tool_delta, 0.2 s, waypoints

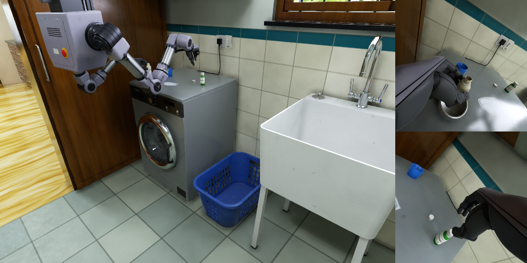R -38 361 1644, 25 92 31, 8 -34 94, 37, tips 15 21 124, 23 72 125, 5 72 125, -11 40 66, -27 38 60. L -378 438 1818, 79 48 -39, -45 0 -89, 23, tips 16 -29 124, 22 -67 125, 5 -67 125, -12 -43 55, -28 -40 51. Base. Camera 1384, -1 48 88, 100 3 0

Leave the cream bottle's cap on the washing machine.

R500500500500500500501t500500500i500501500m500499501r500500500l500500500 L484502510500496500485t505463483i498520493m500520491r500500500l500500500 B500500500
